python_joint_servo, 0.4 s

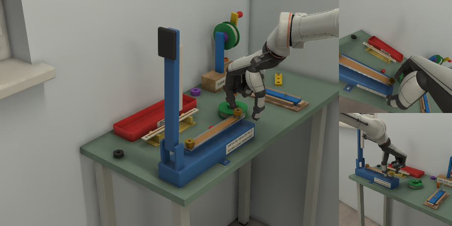R joints 48 -5 117 13 41 -49, 464 -336 98, 0 0 -100, 91 -42 0, 42, tips 22 22 177, 21 108 178, 9 62 106, -14 57 94, -30 56 84. Torso joints 271. Camera 23 1018 831, 40 -79 -46, -90 -43 -4
arm.servo_j([0.830, -0.079, 2.034, 0.226, 0.720, -0.847])
arm.gripper.move(0.042)
arm.move_thumb(0.022, 0.022, 0.177)
arm.move_index(0.021, 0.108, 0.178)
arm.move_middle(0.009, 0.062, 0.106)
arm.move_ring(-0.014, 0.057, 0.094)
arm.move_little(-0.030, 0.056, 0.084)
torso.move(0.271)

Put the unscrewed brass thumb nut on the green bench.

arm.servo_j([0.731, -0.099, 2.051, -0.065, 0.629, -0.309])
arm.gripper.move(0.032)
arm.move_thumb(0.022, 0.030, 0.177)
arm.move_index(0.022, 0.102, 0.178)
